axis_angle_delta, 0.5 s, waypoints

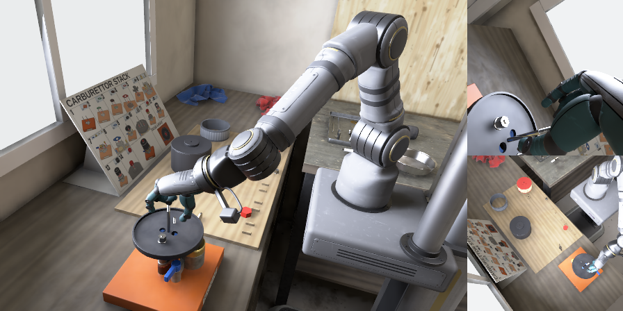R 433 334 1020, 25 -18 -95, 95 22 21, 31, tips 13 10 105, 13 69 105, 5 37 62. Base. Camera 209 779 1430, 21 -84 -49, -95 -29 9

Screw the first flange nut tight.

position: 0.6 0.8 -2.2; rotation: -0.06 0.29 0.95 29.2; gripper: 1.2; thumb: 0.0 1.1 -0.1; index: 0.0 -1.3 -0.1; middle: 0.0 0.0 0.0
base: 0.0 0.0 0.0
